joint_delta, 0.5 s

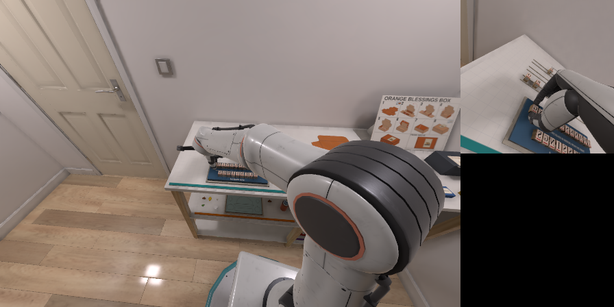R joints -48 11 111 -52 42 57, 506 393 49, 0 -2 -100, 99 17 0, 11, tips 21 43 176, 23 85 178, 10 64 90, -14 60 80, -31 60 73. Torso joints 363. Base. Camera 20 180 633, 69 19 -70, 27 -96 0

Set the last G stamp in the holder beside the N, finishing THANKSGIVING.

R499473465533557422508t500494501i498511500m499496512r500496510l501495508 B500500500
